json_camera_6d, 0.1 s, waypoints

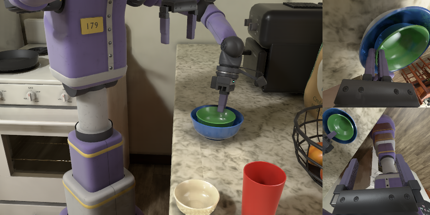R 38 -158 683, -1 91 41, -74 27 -61, 68. L 179 1 919, -14 97 18, -45 10 -89, 5. Camera 1363, 1 -91 -42
{"right": {"position": [0.038, -0.158, 0.683], "rotation": [0.667, 0.316, -0.674, -0.745, 0.269, -0.611], "gripper": 0.068}, "left": {"position": [0.179, 0.001, 0.919], "rotation": [0.882, 0.206, -0.424, -0.450, 0.098, -0.888], "gripper": 0.005}}

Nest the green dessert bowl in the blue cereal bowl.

{"right": {"position": [0.037, -0.158, 0.683], "rotation": [0.667, 0.315, -0.675, -0.745, 0.270, -0.611], "gripper": 0.068}, "left": {"position": [0.178, 0.008, 0.923], "rotation": [0.882, 0.204, -0.425, -0.451, 0.104, -0.887], "gripper": 0.000}}
